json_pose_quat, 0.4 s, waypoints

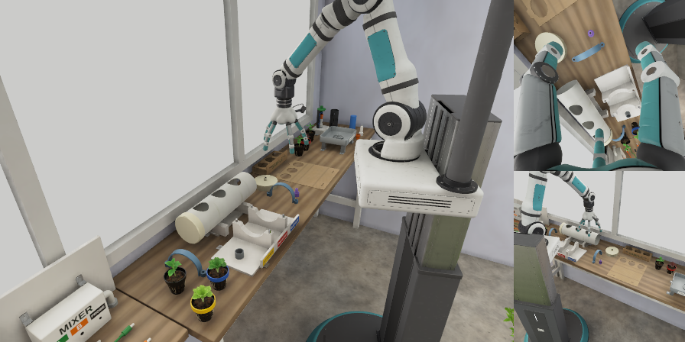R 432 -241 305, 0 -1 -100, 13 99 -1, 158, tips 0 -90 147, 85 -28 147, 53 73 147, -53 73 147, -85 -28 147. Base. Camera 256 979 785, 21 -87 -44, -98 -22 -3
{"arm": {"position": [0.432, -0.241, 0.305], "rotation": [0.002, -0.066, -0.998, 0.003], "gripper": 0.158, "thumb": [0.000, -0.090, 0.147], "index": [0.085, -0.028, 0.147], "middle": [0.053, 0.073, 0.147], "ring": [-0.053, 0.073, 0.147], "little": [-0.085, -0.028, 0.147]}, "base": [0.000, 0.000, 0.000]}

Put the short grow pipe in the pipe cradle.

{"arm": {"position": [0.544, -0.144, 0.267], "rotation": [-0.001, -0.102, -0.995, 0.001]}}
